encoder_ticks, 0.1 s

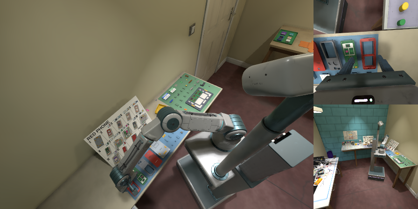R joints -67 60 35 73 -35 58 81, 108 627 58, 0 -1 -100, -43 90 -1, 72. Torso joints 530. Base. Camera -121 480 985, 58 -21 -79, -43 -90 -8
1291,2727,2442,2884,1646,2708,2971,72,530,0,0,2048

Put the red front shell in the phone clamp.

1292,2725,2442,2890,1645,2700,2973,62,530,0,0,2048
